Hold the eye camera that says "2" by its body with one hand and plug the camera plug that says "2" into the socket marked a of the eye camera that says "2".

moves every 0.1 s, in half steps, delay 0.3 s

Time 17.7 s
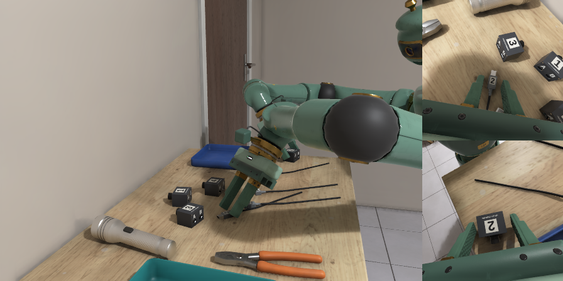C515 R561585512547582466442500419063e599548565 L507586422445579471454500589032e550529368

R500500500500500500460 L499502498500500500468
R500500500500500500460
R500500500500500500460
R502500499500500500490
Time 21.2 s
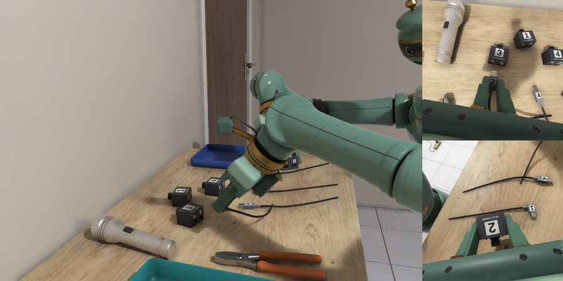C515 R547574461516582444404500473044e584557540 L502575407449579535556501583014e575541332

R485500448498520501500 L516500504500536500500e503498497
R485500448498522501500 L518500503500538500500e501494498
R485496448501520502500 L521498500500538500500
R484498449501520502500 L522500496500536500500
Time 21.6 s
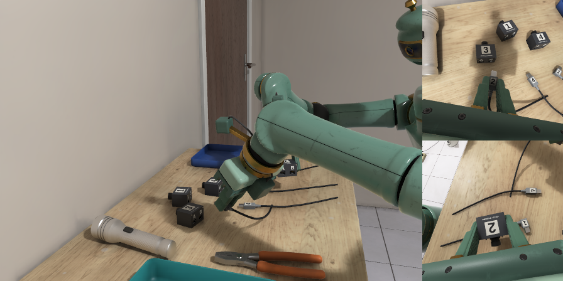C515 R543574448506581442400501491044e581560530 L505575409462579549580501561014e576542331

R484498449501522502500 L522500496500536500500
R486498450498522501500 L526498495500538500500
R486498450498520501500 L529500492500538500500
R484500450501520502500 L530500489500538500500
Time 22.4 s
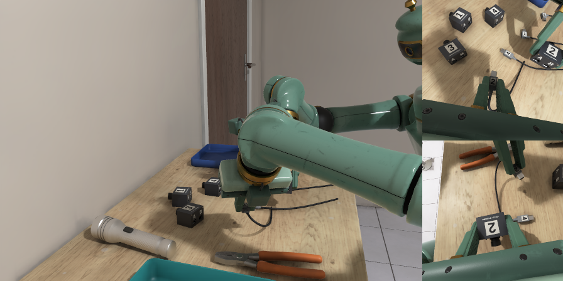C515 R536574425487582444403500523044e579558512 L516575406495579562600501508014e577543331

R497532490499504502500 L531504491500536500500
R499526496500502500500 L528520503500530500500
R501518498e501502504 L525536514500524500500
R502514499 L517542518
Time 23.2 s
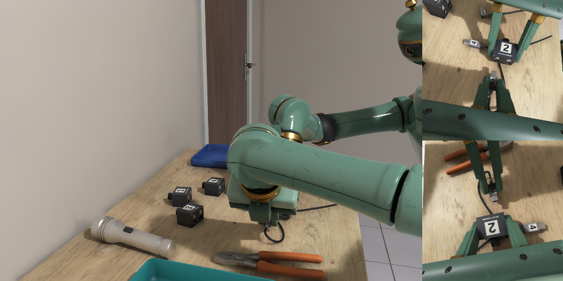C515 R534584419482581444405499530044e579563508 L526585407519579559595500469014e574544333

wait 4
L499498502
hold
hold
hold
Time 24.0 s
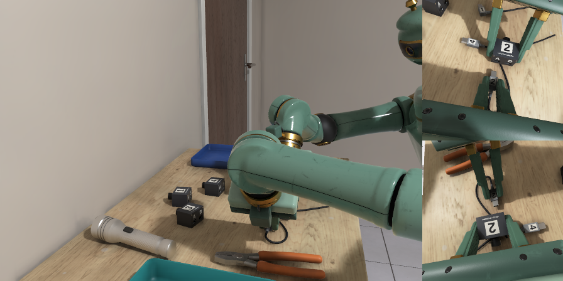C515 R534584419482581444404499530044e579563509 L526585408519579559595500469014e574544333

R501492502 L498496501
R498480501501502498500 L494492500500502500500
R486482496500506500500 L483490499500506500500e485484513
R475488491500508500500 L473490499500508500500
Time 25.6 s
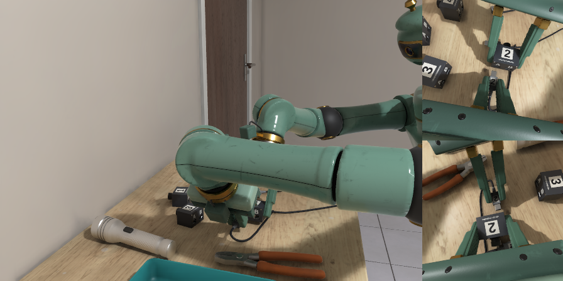C515 R520583416475581448410500543044e579556498 L511583408527579555590500457014e562539345

hold
L504498499
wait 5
L506498507
L509496510
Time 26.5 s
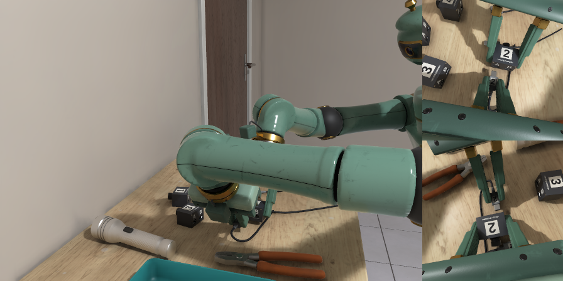C515 R520583416475581448410500543044e579556498 L512583407527579555590500457014e562539344

L506496507
hold
hold
L503498503
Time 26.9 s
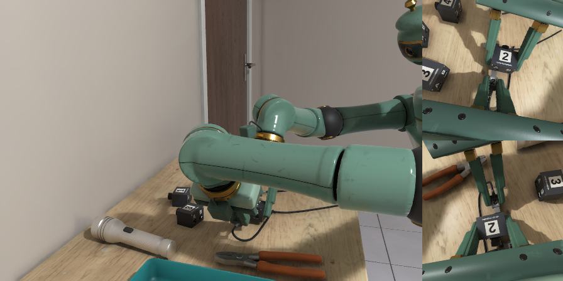C515 R520583416475581448410500543044e579556498 L513583409527579555590500457014e562539344

L504498505
L504498505
L506498507
L507498509
L507498509
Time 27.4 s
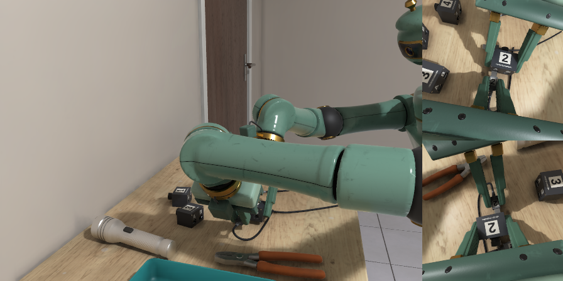C515 R520583416475581448410500543044e579556498 L513583409527579555590500457014e562539344

L508498512
L508498514
L511498518
L512498520
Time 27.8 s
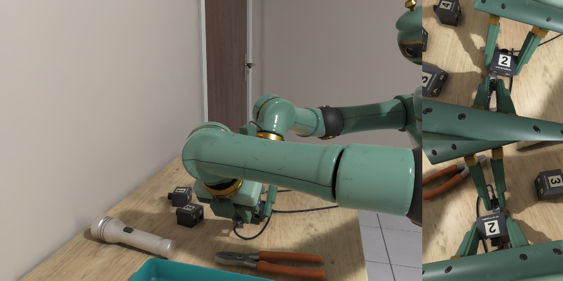C515 R520583416475582448410500543044e579556498 L514583411526579555590500457014e562539344

L514498519
L514498521
hold
hold
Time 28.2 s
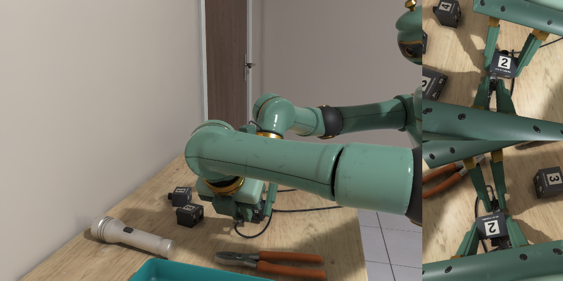C515 R521583417475582449410500544044e579555499 L514583413525580555590500457014e562539344

L508500506
L504498499
L500498492
L497500490
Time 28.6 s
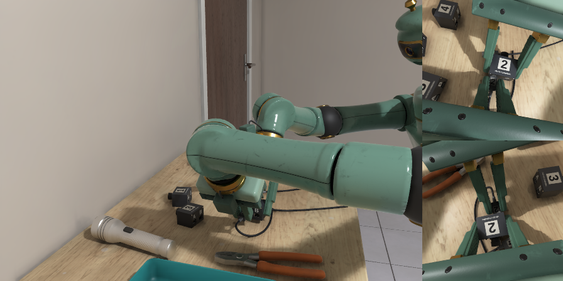C515 R521583417475582449410500544044e579555499 L514583413525580554590500457014e562539344

L498500492
hold
hold
R499506504 L496506501
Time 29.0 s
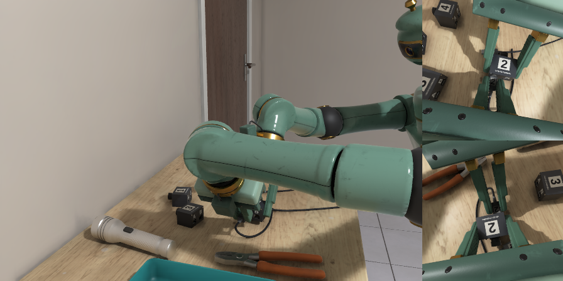C515 R520583415475581448410500543044e579556498 L514583412527579556590500457014e562540344

R495512505 L493514506
R495510504 L495510505
R500502500500500500520 L501502502498500501514
L502498499
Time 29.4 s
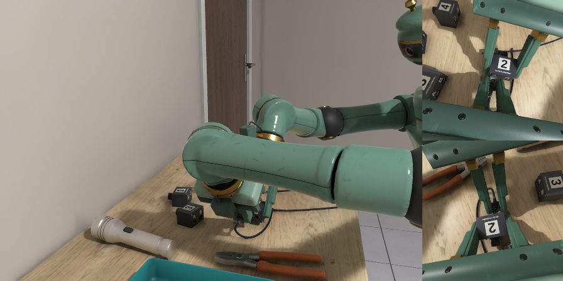C515 R520584416475581447410500543044e579556498 L514584412527579556590500457014e562540345

hold
hold
R501494502 L502496499
R503476503 L501476498
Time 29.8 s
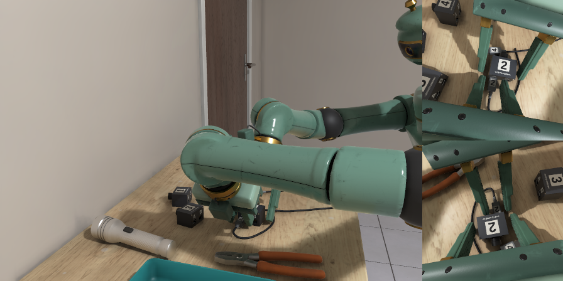C515 R519585416475581448410500543064e580557498 L513585412527579555590500456028e561540346

R504456507 L498454492
R508432512 L494432487
R511416518 L493418481e502464508
R515412523 L491414475
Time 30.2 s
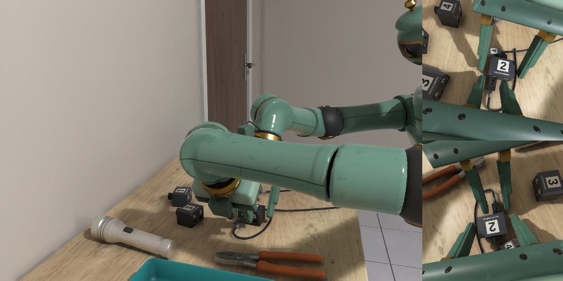C515 R519582416475581448410500543064e579555498 L513582412527579555590500457028e561539345

R516420527 L488420472
R513440523 L489440476
R511458518 L493462483
R507478509 L497482490
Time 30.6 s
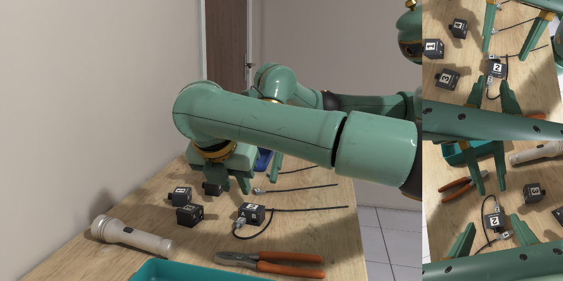C515 R522562422475581448410500543064e579543503 L510562406527579555590500457028e561531348

L499492498
hold
hold
hold
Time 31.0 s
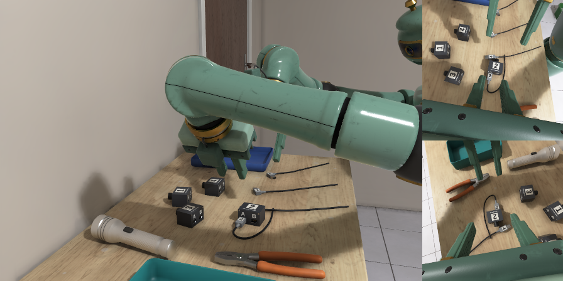C515 R523557424475581448410500543064e579540505 L509557404527579555590500457028e561529349

hold
hold
hold
hold
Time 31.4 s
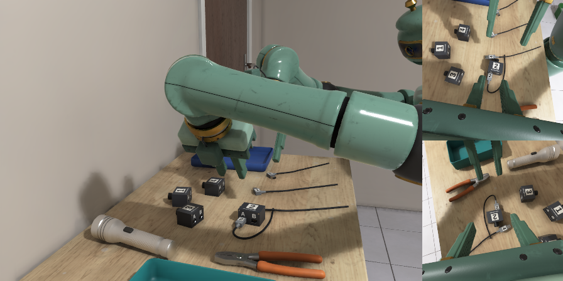C515 R523557424475581448410500543064e579540505 L509557404527579555590500457028e561529349

hold
hold
hold
hold
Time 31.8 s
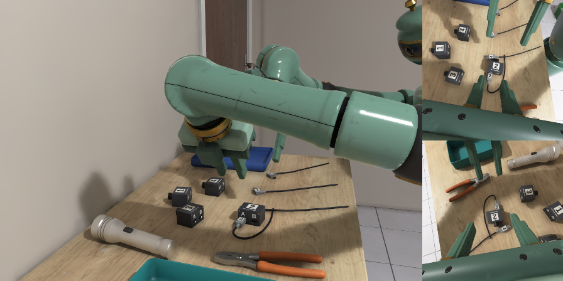C515 R523557424475581448410500543064e579540505 L509557404527579555590500457028e561529349

done
